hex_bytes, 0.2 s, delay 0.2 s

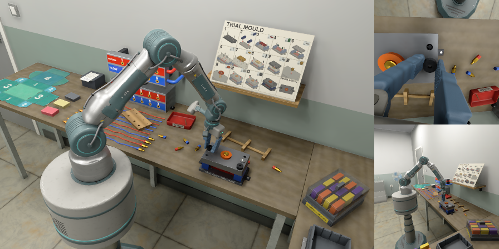R 118 943 1090, -7 100 5, -73 -8 68, 28. Camera 1059, 1 60 80, 100 -2 0

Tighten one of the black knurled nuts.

7AD7F58007F378AD75CB8
